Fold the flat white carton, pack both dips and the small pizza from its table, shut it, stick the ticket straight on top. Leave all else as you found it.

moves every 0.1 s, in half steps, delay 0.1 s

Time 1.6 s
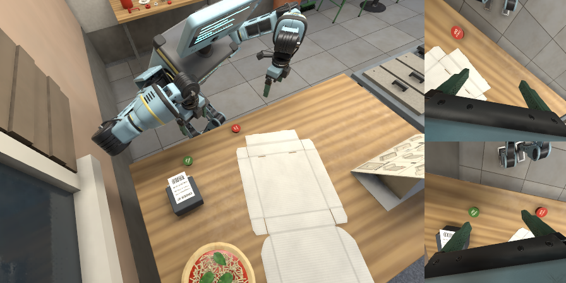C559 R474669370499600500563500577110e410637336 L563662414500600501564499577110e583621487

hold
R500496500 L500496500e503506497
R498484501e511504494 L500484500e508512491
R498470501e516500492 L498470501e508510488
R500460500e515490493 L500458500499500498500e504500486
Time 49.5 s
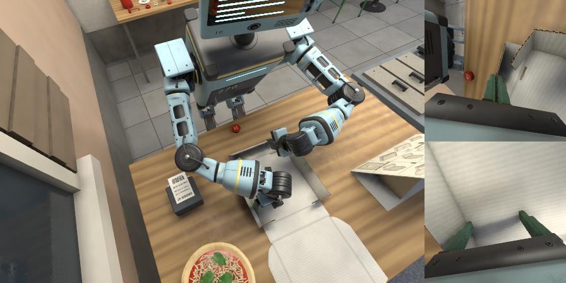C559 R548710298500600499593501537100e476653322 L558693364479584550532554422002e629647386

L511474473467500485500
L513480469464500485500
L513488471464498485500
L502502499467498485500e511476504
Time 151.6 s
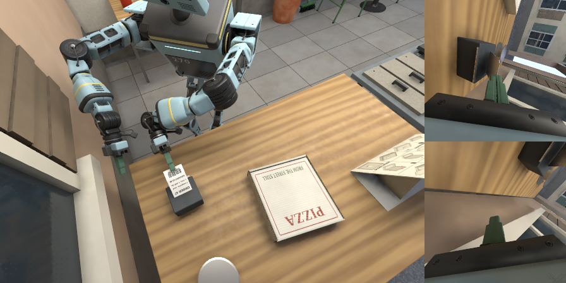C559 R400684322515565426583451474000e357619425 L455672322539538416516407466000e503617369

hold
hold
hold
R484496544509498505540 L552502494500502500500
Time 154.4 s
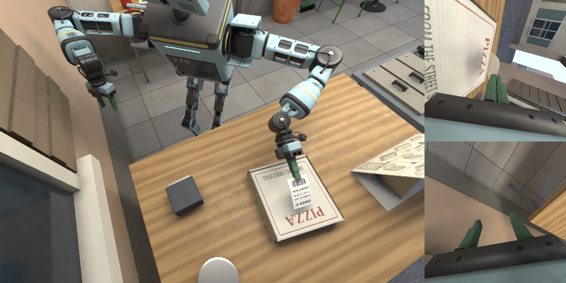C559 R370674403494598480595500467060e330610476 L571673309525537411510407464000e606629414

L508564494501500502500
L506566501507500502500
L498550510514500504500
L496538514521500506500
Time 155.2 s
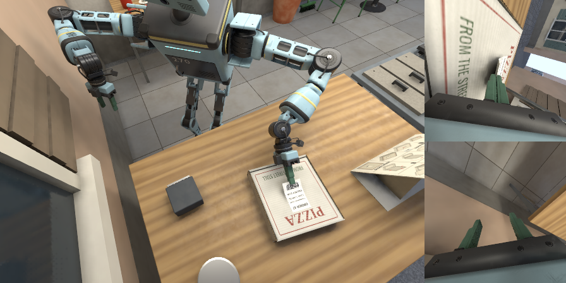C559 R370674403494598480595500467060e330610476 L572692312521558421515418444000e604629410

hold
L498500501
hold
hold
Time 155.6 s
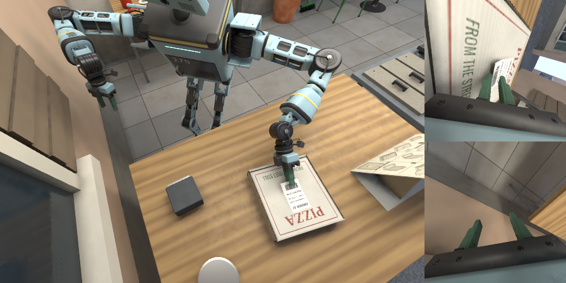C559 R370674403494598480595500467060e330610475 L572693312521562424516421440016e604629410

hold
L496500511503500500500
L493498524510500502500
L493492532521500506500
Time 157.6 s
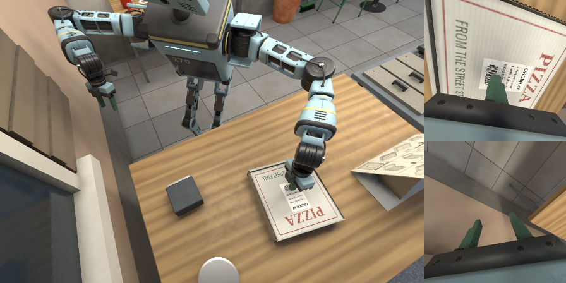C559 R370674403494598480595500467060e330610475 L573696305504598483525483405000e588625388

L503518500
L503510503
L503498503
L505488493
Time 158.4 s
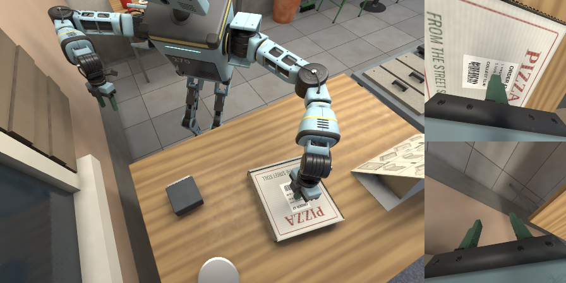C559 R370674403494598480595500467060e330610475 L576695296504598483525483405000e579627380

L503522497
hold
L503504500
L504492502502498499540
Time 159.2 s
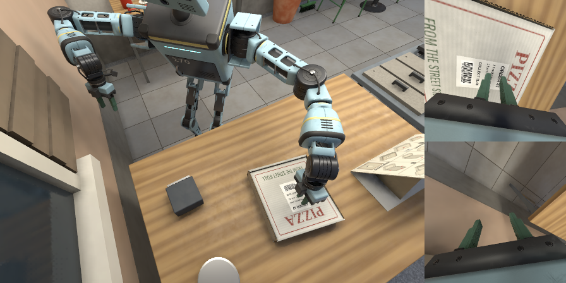C559 R370674403494598480595499467060e330610475 L581687299506598481526480405035e588622388

L543422550494500499500e555488561
L542422548494500499500e548492559
L529446536
L513478515
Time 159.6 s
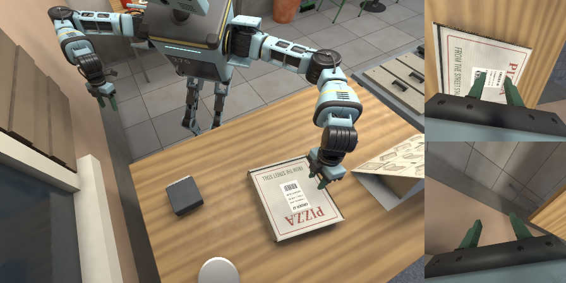C559 R370674403494598480595499467060e330610475 L589671310506597477526476407040e598620400

hold
hold
hold
hold
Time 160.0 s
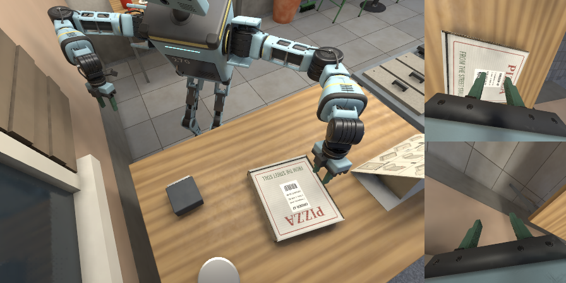C559 R370674403494598480595500467060e330610475 L590670311506597477526476406040e598620400

hold
hold
hold
hold
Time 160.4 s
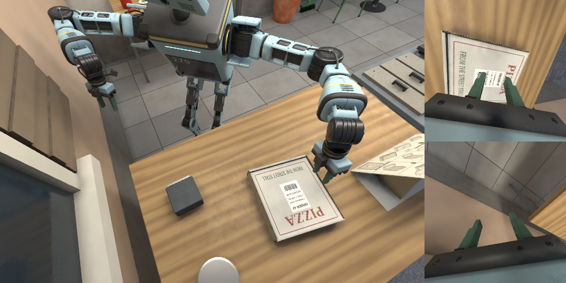C559 R370674403494598480595500467060e330610475 L590670311506597477526476406040e598620400

hold
hold
hold
hold
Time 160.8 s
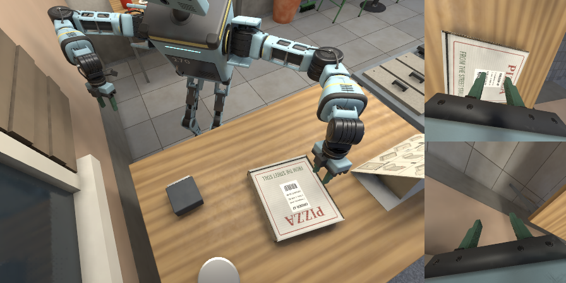C559 R370674403494598480595500467060e330610475 L590670311506597477526476406040e598620400

done
